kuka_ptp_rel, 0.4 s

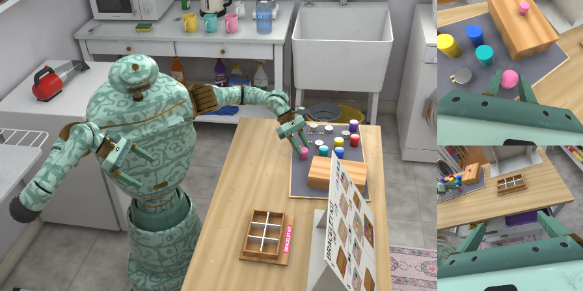R joints 91 45 -38 143 -125 101 10, 398 -98 1101, 46 64 -62, 80 -60 -3, 110. L joints 142 136 -114 135 -140 82 -10, 356 519 913, 68 15 -72, 21 -98 -1, 34. Torso joints 215. Base. Camera 1511 -267 2013, -74 28 -61, 42 91 -8

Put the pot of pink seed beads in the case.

L: PTP_REL {A1 -1.99, A2 -5.19, A3 8.42, A4 0.55, A5 4.05, A6 5.61, A7 1.11}
L: GRIP(0.0)
